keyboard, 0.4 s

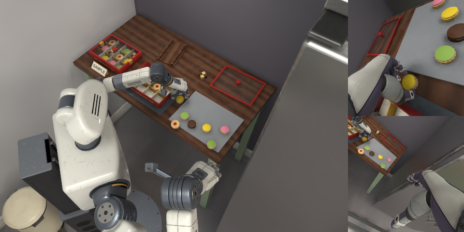R 54 838 312, 0 100 0, 58 0 81, 96, tips 15 -12 123, 21 106 124, 4 106 125, -13 107 122, -28 104 102. L 14 1216 916, 0 100 1, -99 0 -11, 23, tips 15 -20 124, 15 -73 125, 7 -44 72, -10 -40 64, -21 -39 58. Base. Camera 1238, -1 83 55, 100 1 0

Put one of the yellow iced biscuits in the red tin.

L> r5 x15 thumb -1 -1 0 middle 0 0 -4 ring 0 -1 -3 little -1 -1 -3
